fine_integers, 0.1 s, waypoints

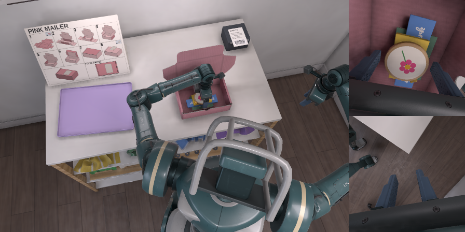R 507 -241 1027, 4 15 -99, 97 -26 0, 35. L 494 171 846, 0 1 -100, -87 -49 0, 91. Base. Camera -143 88 2032, 39 14 -91, 30 -95 -2
50735,-24069,102732,-24087,-18559,-1963,3456,49414,17146,84598,-27085,15826,112,9148,0,0,0

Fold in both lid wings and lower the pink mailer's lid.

50738,-24015,102678,-24113,-18548,-2073,3456,49206,17399,88772,-27079,15826,115,9148,2,-9,0
